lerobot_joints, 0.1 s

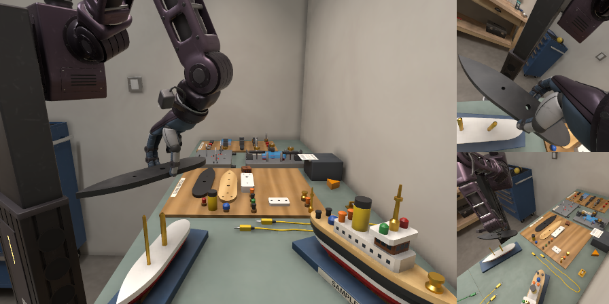R joints 29 127 -106 108 -24 58 23, 6 -433 198, -11 3 -99, 8 100 2, 49, tips 15 8 105, 21 70 105, 5 69 105, -9 36 47, -18 35 43. Torso joints 805. Base. Camera -312 -830 357, 77 58 -26, 60 -80 -1
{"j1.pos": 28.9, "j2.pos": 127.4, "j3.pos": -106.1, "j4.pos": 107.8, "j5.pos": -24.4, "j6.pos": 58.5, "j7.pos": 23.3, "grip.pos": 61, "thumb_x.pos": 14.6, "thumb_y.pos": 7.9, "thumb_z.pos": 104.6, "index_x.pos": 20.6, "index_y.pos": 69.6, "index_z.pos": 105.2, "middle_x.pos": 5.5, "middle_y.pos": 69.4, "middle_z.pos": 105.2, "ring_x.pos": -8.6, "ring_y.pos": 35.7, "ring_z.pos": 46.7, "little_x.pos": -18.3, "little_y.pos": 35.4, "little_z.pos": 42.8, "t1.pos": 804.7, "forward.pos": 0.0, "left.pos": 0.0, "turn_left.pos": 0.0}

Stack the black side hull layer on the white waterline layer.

{"j1.pos": 27.8, "j2.pos": 127.3, "j3.pos": -105.3, "j4.pos": 109.0, "j5.pos": -31.8, "j6.pos": 58.7, "j7.pos": 20.2, "grip.pos": 43, "thumb_x.pos": 16.4, "thumb_y.pos": 41.1, "thumb_z.pos": 96.5, "index_x.pos": 19.0, "index_y.pos": 52.2, "index_z.pos": 102.4, "middle_x.pos": 5.0, "middle_y.pos": 53.3, "middle_z.pos": 101.3, "ring_x.pos": -8.8, "ring_y.pos": 35.4, "ring_z.pos": 46.7, "little_x.pos": -18.0, "little_y.pos": 35.4, "little_z.pos": 42.9, "t1.pos": 805.7, "forward.pos": -0.2, "left.pos": 0.0, "turn_left.pos": 0.0}
